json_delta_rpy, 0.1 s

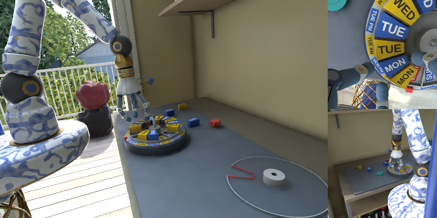R 360 -152 96, 3 -2 -100, -62 -79 0, 47, tips 0 -21 147, 45 26 147, -18 11 147. Base. Camera 44 -768 318, 57 77 -29, 78 -62 -10

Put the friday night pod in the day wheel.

{"arm": {"position": {"x": 14.8, "y": 6.0, "z": 0.9}, "rotation": {"roll": 0.1, "pitch": 0.1, "yaw": 3.8}}}
